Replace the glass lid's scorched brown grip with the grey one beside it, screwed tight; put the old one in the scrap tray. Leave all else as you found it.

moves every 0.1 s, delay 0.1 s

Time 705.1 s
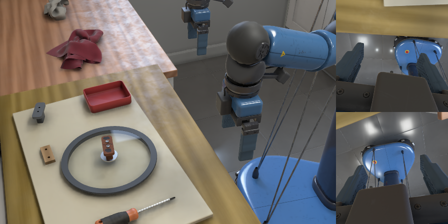C538 R518666543500600500478500598094e587624581 L532652419500600500478500598094e595618463

hold
B501500502
B505501507
R500500500 B510502514
B515503521
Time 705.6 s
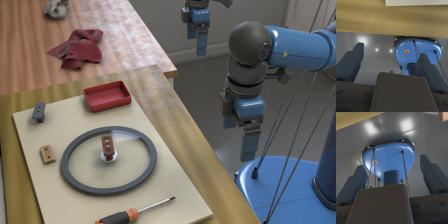C538 R518666541500600500477500597094e586624581 L533652417500600500477500597094e595618462

B520504527
B524504532
B527505537
B529506542
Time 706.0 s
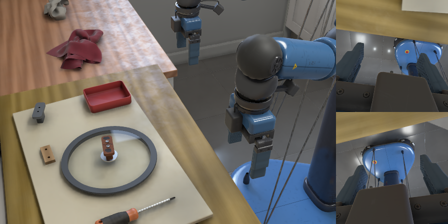C538 R509666527500600500468500595094e575624573 L536652405500600500468500595094e593618456

B532507545
B534507548
B535508549
B535508549
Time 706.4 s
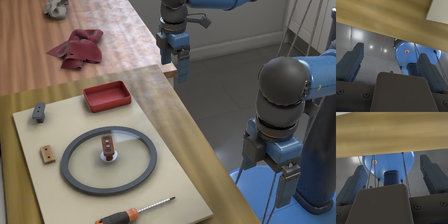C538 R499666503500600500455500589094e558624559 L543652386500600500455500589094e592618445

B535507549
B534507548
B532507545
B529506542
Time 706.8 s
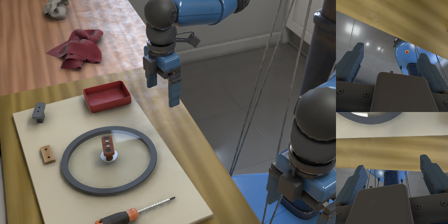C538 R492666476500600500442500582094e542624540 L553653367500600500443500582094e593618433

B526505538
B523505533
B519504527
B515503521
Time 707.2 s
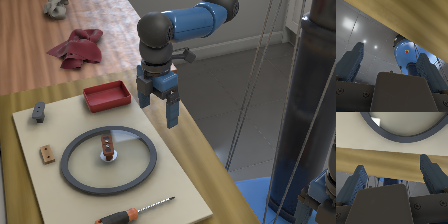C538 R490666456500600500434500575094e532624524 L563653354500600500434500575094e596618424

B510501514
L501498502 B506501508
hold
hold
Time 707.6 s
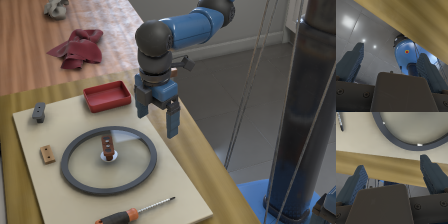C538 R490666449500600500431500572094e529624517 L566653350500600500431500572094e597618420

hold
hold
hold
hold
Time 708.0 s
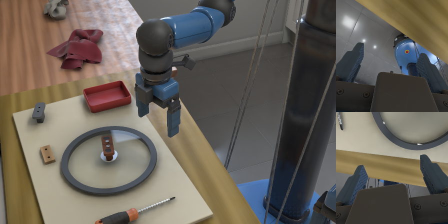C538 R490666450500600500431500572094e529624517 L566652350500600500431500572094e597618420

R497501491500501500460 L495498504498508502466
R493501480500503500460 L489496509496517505500
R490502470500505500460 L483494513493525507500
R487503463500506500460 L479493516492531509500
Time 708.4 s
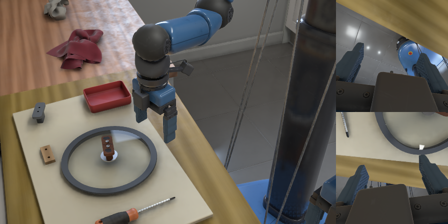C538 R488666443500600500433500574083e527623514 L563651352495600496445500583094e597619422

R486503458500507500469 L477493518491534510500
R485503456500507500500 L476493518491534510500
R485503456499506500500 L475492518491535510500
R485503457499506500500 L476492519491535510500
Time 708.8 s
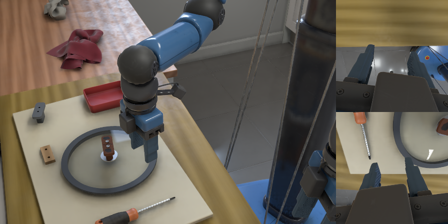C538 R482668425500600501441500581045e519617497 L553648360477597490492509599060e600622431

R486503458500507501500 L476492521491535510500
R487502462500506501500 L476491521491535510500
R490501470499504500500 L477491521491535510500
R493501480499503500500 L477491521491535510500
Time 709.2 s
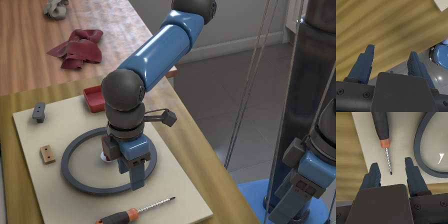C538 R476670407500600501449499586045e512604480 L542644369458591494542525587060e602623436

R497501490 L477492522491536510500
L477491523491536510500
L478491523491535510500
L479491523491535510500
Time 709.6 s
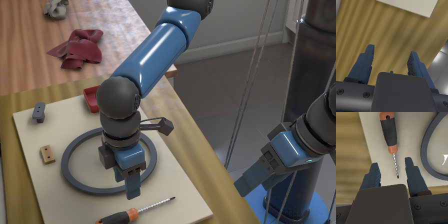C538 R475670403500600500451500587045e509599474 L531641378445583509575544550060e601624437

L479491523491535510500
L479492523491535510500
L480492523491535510500
L480492522491535510500
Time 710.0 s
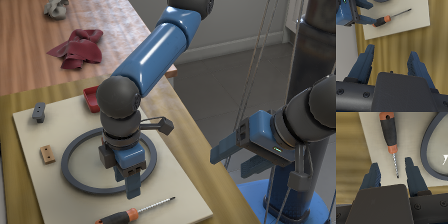C538 R475670404500600500450500587045e509599475 L522637389443577528580559499060e598622434

L482492522491534510500
L484492520492532509500
L487494516494525507500
L491496511496517505500
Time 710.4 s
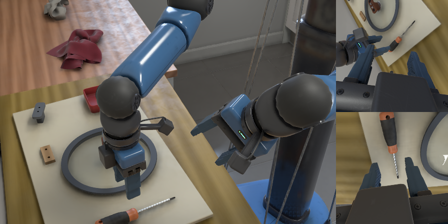C538 R475670404500600500450500587045e509599475 L514634398451575545560566455060e591620429

L496498506498509503500
R500499500
hold
hold
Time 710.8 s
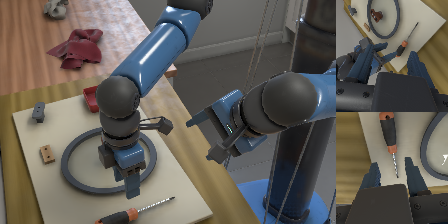C538 R475670403500600500450500587045e509599475 L512633400454574548552567447060e588619428

R500500500 L500500500
R500505500e500505500 L500505500e500505500
R500513500e500514500 L500513500e500513500
R500520500e500520500 L500520500e500520500
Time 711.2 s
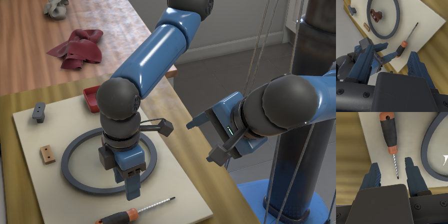C538 R475672404500600500450500587045e509599474 L512635400453574548552567447060e589619428

R500524500e500521500 L500524500e500522501
R500525500e500520500 L500525500e501521501
R500522500e500520500 L500522500e500520500
R500519500e500520500 L500519500e500520500
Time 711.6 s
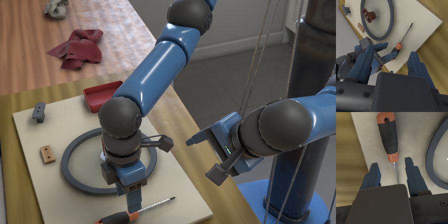C538 R475683404500600500450500587045e509608474 L512646400453574548552567447060e589628428

R500514500e500521501 L500514500e499519499
R500506500e501515501 L500506500e498512498
hold
hold
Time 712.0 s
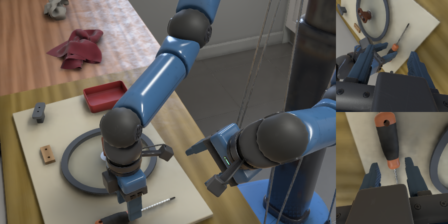C538 R475687403500600500450500587045e509616475 L512650399453574548552567447060e588636428

L501501501
hold
R500501500500501500500
R500506501
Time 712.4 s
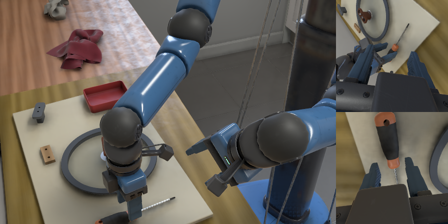C538 R475687403500600500451500587045e509616474 L512651400453574548552567447060e589636428

R500512501
R500514501
R500512501
R500510500
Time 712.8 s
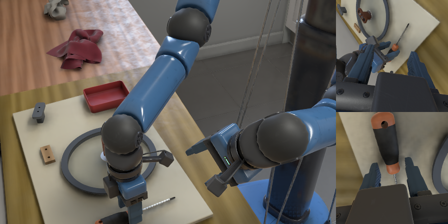C538 R475692404500600500451500587045e509615474 L512651400453574548552567447060e589636428

R500508500
hold
R500501500
hold
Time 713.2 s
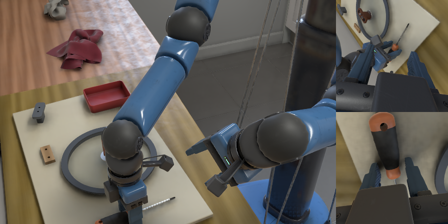C538 R475695404500600500451500587045e509614473 L512651400453574548552567447060e589636428

hold
R501500501500501500460
R501500501500501500460
R500500500500500500460
R500500500500500500460
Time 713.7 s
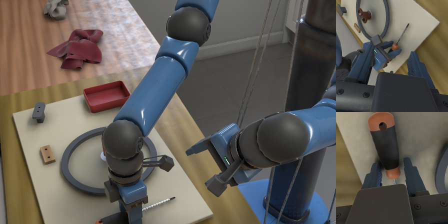C538 R475695404500600500452500588034e509614473 L512651400453574548552567447060e589636428

hold
hold
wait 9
R501498501 L500498500
R501492501e501494502 L500492500e500492500
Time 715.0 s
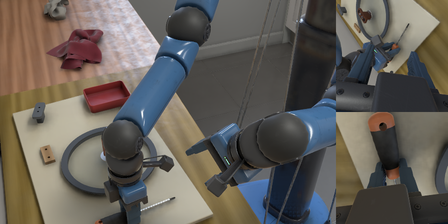C538 R475695404500600500452500588027e509614473 L512651400453574548552567447060e589636428

R500483500e500484501 L500483501e500483500
R499475499e500479501 L501476501e500478500
R500472500e501482502 L501474501e499479499
R501476500e501483502 L501477500e499480499
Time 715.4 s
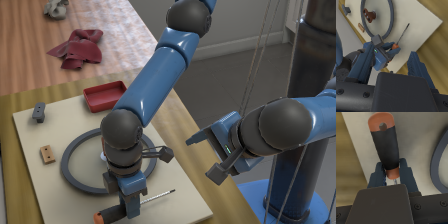C538 R475687404500600500452500588027e509609473 L512643400453574548552567447060e588630427

R500481500e500481500 L500482500e500481500
R500483500e500480500 L500483500e500481501
R500486500e499479499 L500487501e501481502
Re499486498 L500494501e501489502
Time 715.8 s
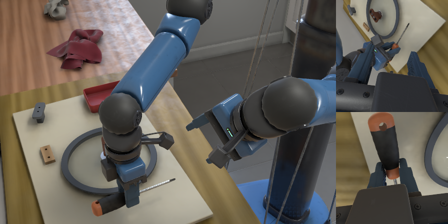C538 R475679404500600500452500588027e509601474 L512634400453574548552567447060e588622427

hold
hold
hold
hold
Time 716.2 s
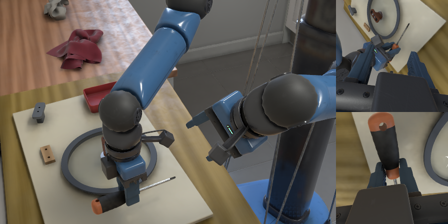C538 R475678404500600500452500588027e509598473 L512634400453574548552567447060e589619428

R500497502497495500500
R501494504494490501500
R502492507492485502500
R503490509491482502500 L500499502
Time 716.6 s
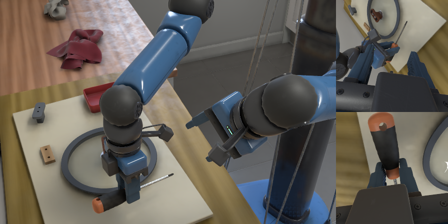C538 R475677405499600494443504582027e510602477 L512634400453574548552567447060e588619428

R503489510490480501500 L495499507
R503489510490479501500 L487500514
R503489509489479502500 L480500522
R503489509489479502500 L475500528499500500500
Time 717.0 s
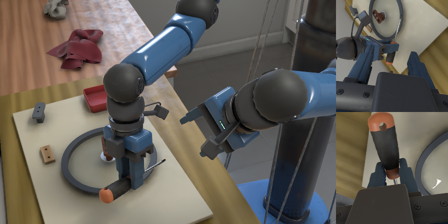C538 R477672409501598479421514559027e514612490 L508634404453574548552567447060e588619429

R503489510490480502500 L473500530
R504489510490480501500 L475499528
R505489510489479501500 L481499522
R505488509489479502500 L487499515
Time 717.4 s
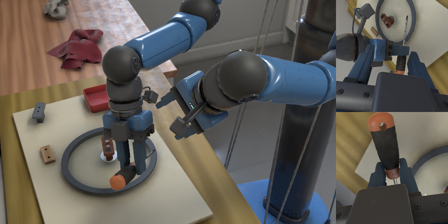C538 R478667414508593465406519529027e517618500 L497634416454575548552566446060e584619433

R505488509490479502500 L493499508
R505489510490479502500
R505489511489479501500
R505488511489479501500
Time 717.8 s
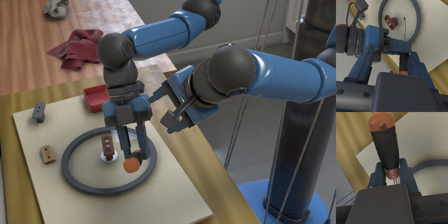C538 R480663418518587454402518495027e518620507 L494634419453575548552567446060e582619434

R505488511490480502500 L500500500500501500500
R505489511490480502500
R504488511489479502500
R505488511489479501500
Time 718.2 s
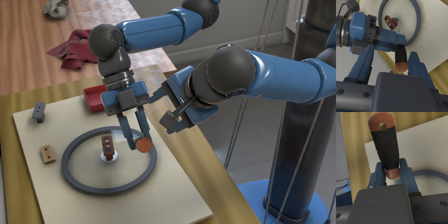C538 R482658423532579448408512462027e518621511 L494634419454575548551567446060e582619434

R505489511490480501500
R505489511491481502500
R504491509493485501500
R503494506495490500500
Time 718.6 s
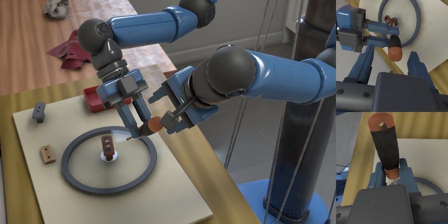C538 R484653428546572448424502436027e516621512 L494634419454575548551567446060e582619434

R501497503497495500500
hold
R500499501
R501499501500500500500
hold
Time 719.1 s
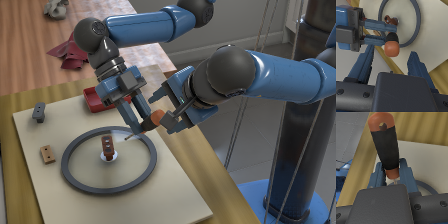C538 R485652429549571449428500431027e514621512 L494634419454575548551567446060e582619434

hold
L501499501
hold
hold
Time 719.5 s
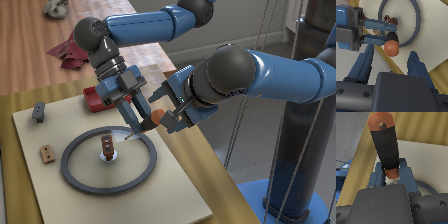C538 R485652429549571449428500430027e515621512 L494634419454575548551567446060e582619434

hold
L495508506
L490517511
L487521514
L486522515
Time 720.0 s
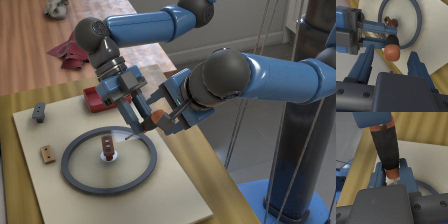C538 R485652429549571449428500430027e515621512 L492637421454574548551567446060e582619435

L487521514499499500500
L489517512
L494509507
hold
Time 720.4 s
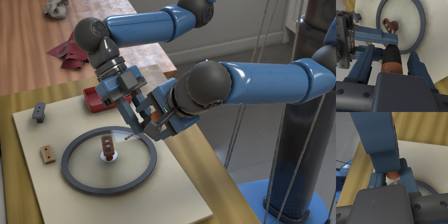C538 R485652429549571449428500430027e515621512 L486646427454575547552566446060e582619438

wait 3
L500500500500500500460
L500500500500500500460
L500499500500500500460
hold
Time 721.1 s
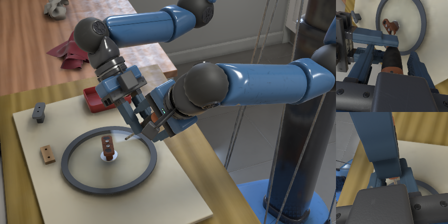C538 R485652429549571449428500430027e515621512 L486647428454575547552566446060e582619438

L501500500500500500460
L501500500500500500460
L500499501
hold
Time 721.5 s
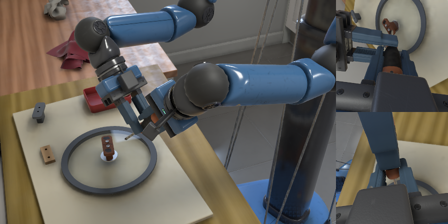C538 R485652429549571448428499431027e515621512 L486647428454575547552566446029e582619438

hold
hold
hold
L500499501500501501500
hold
hold
R501500499500499500518
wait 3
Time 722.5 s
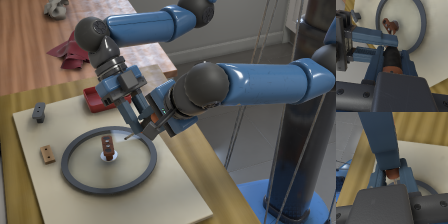C538 R485652429549571448428499431027e515621512 L486647428453575547553566446029e582620438

hold
R500500501
R497495504
R491487510
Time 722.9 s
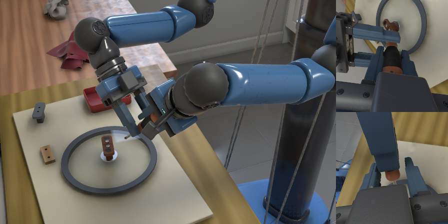C538 R485652429549571449428499430045e515621512 L486647428454575547552566446029e582619438

R484488518501503500500
R477500527503509501500
R474513531504513502500 L499499502499498498500
R474525530504516502500 L496499505498495495500
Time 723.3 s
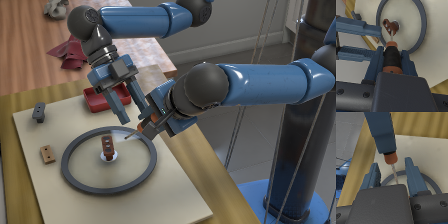C538 R478649436545572447424500435045e514621515 L486647428454575547552566446029e582619438

R475532529504517502500 L493499509496491492500
R475534530504518502500 L490499513495487488500
R475533529505518503500 L488498515494485486500
R476532528505517503500 L488498516493484485500
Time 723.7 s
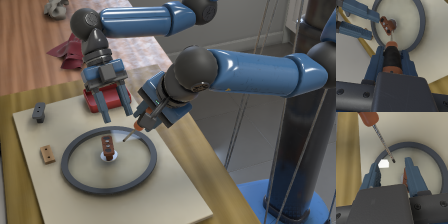C538 R466662449529576442410501456045e518624522 L483647431458583537567556451029e579619440

R480527525504515502500 L489498516493484485500
R485520519503511502500 L489497516493484485500
R491513512502507501500 L489496516493483485500
R496505505 L489497516493483486500
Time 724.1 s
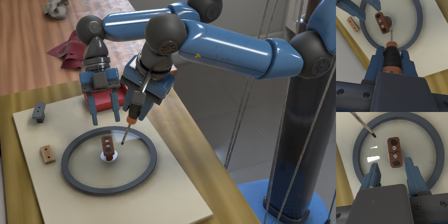C538 R457673460514580442403500477045e522625526 L478646438472594519587533465029e569615445

L490497516494484486500
L491497516494485486500
L492497514495487488500
L494497511496491491500
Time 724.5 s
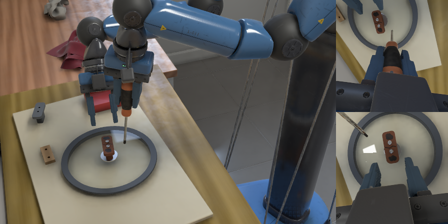C538 R456675461512581442402500480045e522625526 L473645445491599505599510486029e556607450

L497497506498495495500
L499498502499497498500
hold
hold
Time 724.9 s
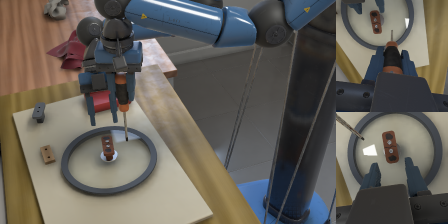C538 R456675461512581442402500480045e522625526 L471645448500600500600500496029e550601452

hold
R501507496 L491500500500502500500
R501514492 L482500500
R501518491500499500500 L475499500500502500500
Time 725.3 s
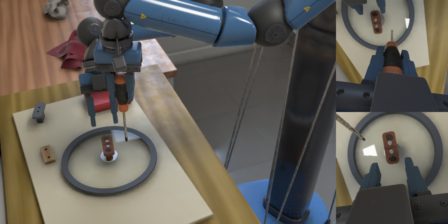C538 R456676460512581442402500479045e522625526 L470645448500600500600500495029e548600452

R501518491 L474500500500503500500
R502516491 L481502500
R502513492500499501500 L491504500500501501500
R502507496 L498503500
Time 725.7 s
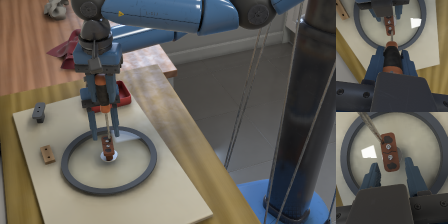C538 R457684456513581442402500479045e520624525 L459646448501600500600499492029e539590452

R501502499
hold
hold
R500499500500500500460
